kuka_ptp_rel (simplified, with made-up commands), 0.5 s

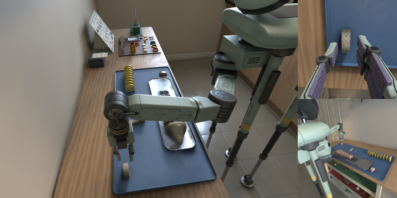R joints -65 102 82 63 82 102 87, 757 340 101, 0 0 -100, -100 -6 0, 34. Torso joints 563. Base. Camera 708 758 700, -9 -77 -63, -99 14 -2

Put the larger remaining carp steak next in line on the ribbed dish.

PTP_REL {A1 -0.69, A2 -3.73, A3 2.35, A4 0.28, A5 2.29, A6 -3.70, A7 1.83}
